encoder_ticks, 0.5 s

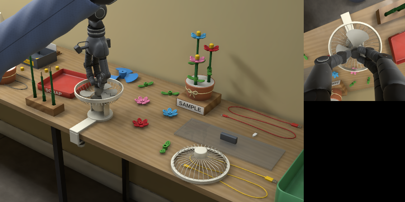R joints 8 126 -9 127 -67 28 89, 467 -581 148, 0 0 -100, 78 62 0, 14, tips 0 -19 175, 15 17 176, -15 18 176. Torso joints 453. Base. Camera -1003 -922 903, 87 9 -49, 11 -99 1
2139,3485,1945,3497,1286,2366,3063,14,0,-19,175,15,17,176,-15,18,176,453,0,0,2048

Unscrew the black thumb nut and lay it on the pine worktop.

2126,3520,1928,3498,1333,2374,2413,0,0,14,157,15,-8,166,-15,-7,165,453,0,0,2048
